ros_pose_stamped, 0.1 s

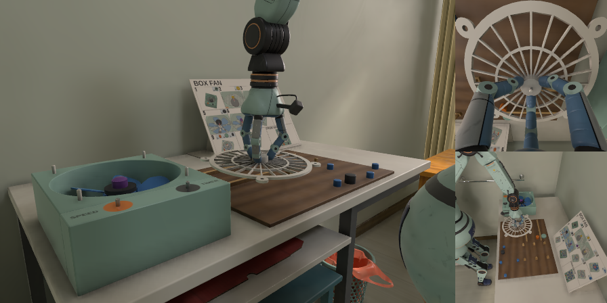R 422 -17 93, 5 1 -100, 48 88 3, 30, tips 0 -23 146, 20 11 146, -20 11 146. Base. Camera -65 481 255, 75 -62 -22, -64 -77 -2
pose: {position: {x: 0.4223, y: -0.0168, z: 0.0930}, orientation: {x: 0.247, y: 0.969, z: 0.010, w: 0.023}}
gripper: {position: 0.0295}
thumb: {thumb_x: 0.0000, thumb_y: -0.0226, thumb_z: 0.1463}
index: {index_x: 0.0198, index_y: 0.0114, index_z: 0.1462}
middle: {middle_x: -0.0198, middle_y: 0.0114, middle_z: 0.1464}
base: {forward: 0.0000, left: 0.0000, turn_left: 0.000}

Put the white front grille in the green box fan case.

pose: {position: {x: 0.4284, y: 0.0107, z: 0.1237}, orientation: {x: 0.173, y: 0.985, z: 0.007, w: 0.021}}
gripper: {position: 0.0150}
thumb: {thumb_x: 0.0000, thumb_y: -0.0099, thumb_z: 0.1411}
index: {index_x: 0.0038, index_y: 0.0024, index_z: 0.1382}
middle: {middle_x: -0.0030, middle_y: 0.0015, middle_z: 0.1384}
